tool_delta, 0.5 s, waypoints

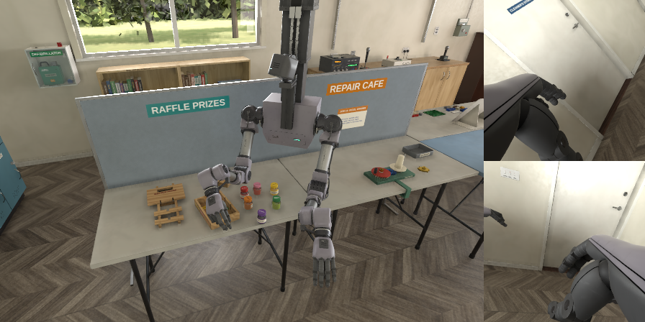R -76 826 884, 43 87 -23, -3 -24 -97, 46, tips 15 16 124, 23 77 126, 5 77 125, -11 40 66, -27 38 59. L 268 897 672, 0 90 -44, 27 42 86, 96, tips 15 12 123, 26 -105 124, 5 -106 125, -16 -106 122, -40 -102 103. Base. Camera 1789, -1 50 86, 100 2 0

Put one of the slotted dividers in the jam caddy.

R354380456514486480501t500500500i500500500m500500500r500500500l500500499 L500500501 B500500500
